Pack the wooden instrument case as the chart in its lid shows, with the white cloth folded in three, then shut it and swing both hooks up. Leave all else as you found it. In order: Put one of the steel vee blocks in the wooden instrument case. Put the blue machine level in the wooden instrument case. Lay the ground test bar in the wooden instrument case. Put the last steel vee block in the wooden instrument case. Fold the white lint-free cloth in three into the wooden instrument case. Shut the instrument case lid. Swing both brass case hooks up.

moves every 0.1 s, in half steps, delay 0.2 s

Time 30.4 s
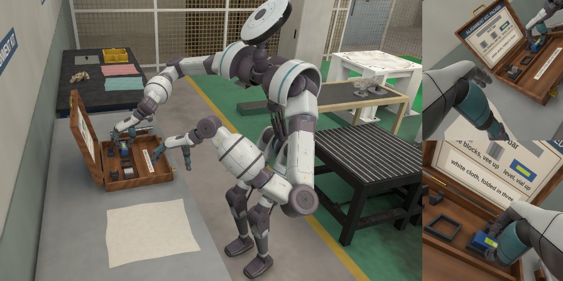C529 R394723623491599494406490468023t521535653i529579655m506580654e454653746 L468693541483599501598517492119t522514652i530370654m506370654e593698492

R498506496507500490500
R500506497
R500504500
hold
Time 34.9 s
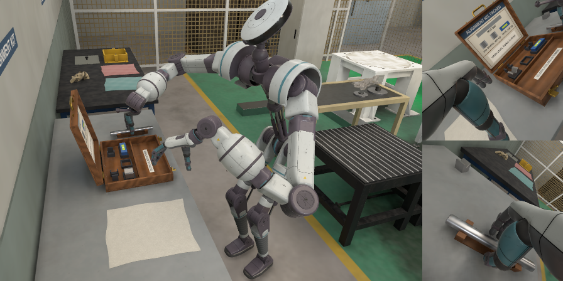C529 R392727679500600500460500591038t522528653i530587654m505587654e457648751 L468693541483599501598517492119t522514652i530370654m506370654e593698492

Rt500509500i500489500m500489500
Rt500509500i500495500m500499500
Rt500503499i500497499m501499499
Rt502516495i499489496m501495497
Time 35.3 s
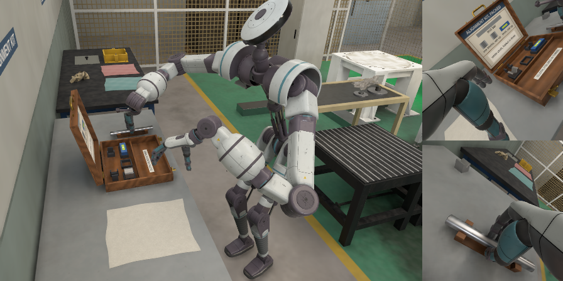C529 R392727679500600500460500591021t522537654i530578655m505579655e457648751 L468693541483599501598517492119t522514652i530370654m506370654e592698492

Rt503528489i499480492m501489495
R500496500t503530488i499478491m500488495
R501468498500498500500t503532488i499476491m500486495
R500436493500494500500
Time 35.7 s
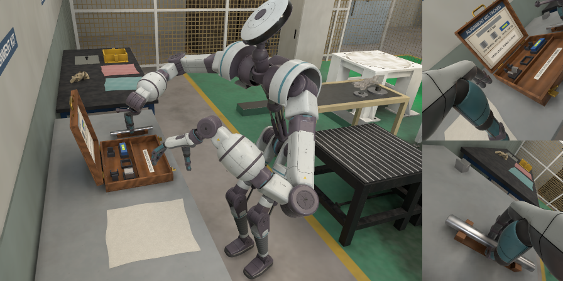C529 R392727679500600500460500591018t522539652i530578654m506578654e457648751 L468693541483599501598517492119t522514652i530370654m506370654e593698492

R497410470503484502500t504532487
R498404440505470504500
R497424412505460504500e474514468
R495446401506454505500e470524457
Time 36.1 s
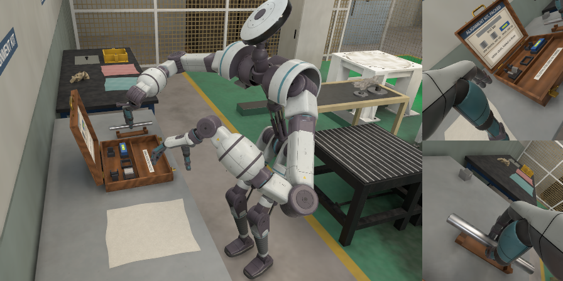C529 R391713673499600502449498586018t522538653i528577654m505577655e456645751 L468693541483599501598517492119t522514652i530370654m506370654e592698492

R498468398506452505500e471532453
R497474402506452505500e476530456
R499480406505454506500e478524460
R499482409502454507500e481518465
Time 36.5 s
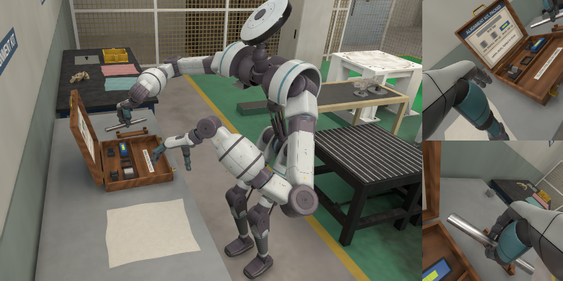C529 R390705653495600506424492565018t522538653i528577654m505577655e450651742 L467693541483599501598517492119t522514652i530370654m506370654e592698492

R501486410502452507500e483516469
R498486410501452508500e485512473
R499488409501452508500t502532487e487512475
R498488410501452508500e488510476
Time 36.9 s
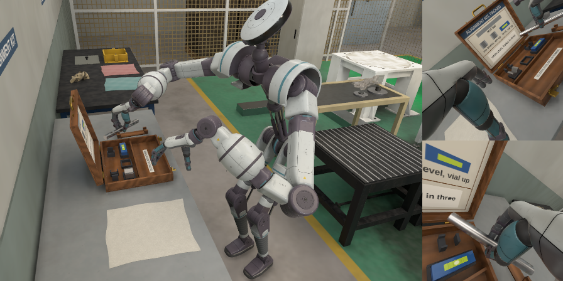C529 R389703634488599506408487536018t522538653i528577654m505577655e446655735 L468693541483599501598517492119t522514652i530370654m506370654e592698492

R499490409498452509500e489510474
R499494406498452509500e489510474
R498498400497452508500e487514470
R496506399497454508500e488518466
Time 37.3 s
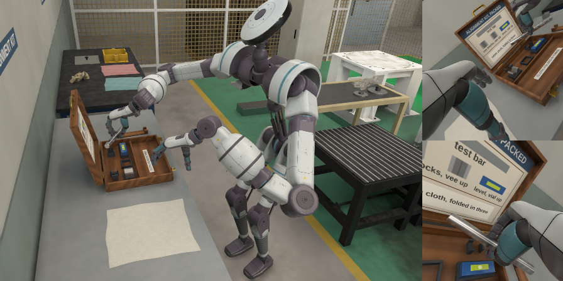C529 R388703615481598502402481503018t522538653i528577654m505577655e443658728 L468693541483599501598517492119t522514652i530370654m506370654e592698492

R497526402497456508500e491524466
R497540412497460508500e495526471
R500556444496472505500e504526485
R503554477495486504500e508520499
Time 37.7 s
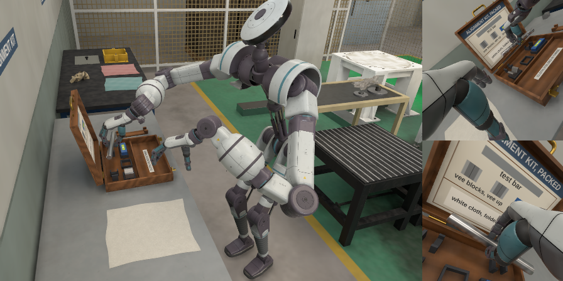C529 R387708595477597495407476473018t522538653i528577654m505577655e441663721 L468693541483599501598517492119t522514652i530370654m506370654e592698492

R501534498
R503512502497498500500
hold
hold
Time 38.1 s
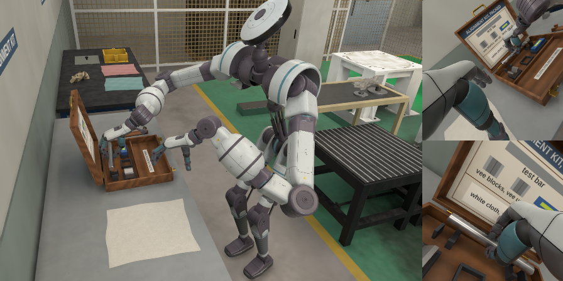C529 R386716592476597492409474467018t522538653i528577654m505576655e442666720 L467693541483599501598517492119t522514652i530370654m506370654e592698492

R502494501
Rt501533487
hold
hold
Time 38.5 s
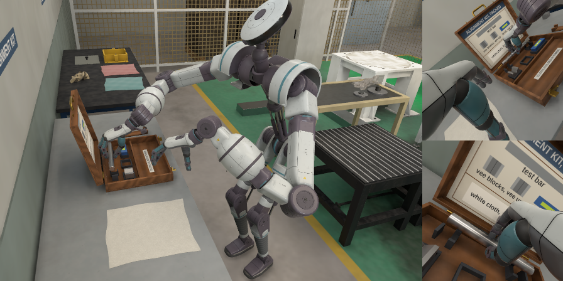C529 R386716592476597491409475467018t522538653i528577654m505576655e442666720 L467693541483599502598517492119t522514652i530370654m506370654e592698492

hold
R502492501
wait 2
R506494499502500501500
R508498499503500502500
R511500498505498504500
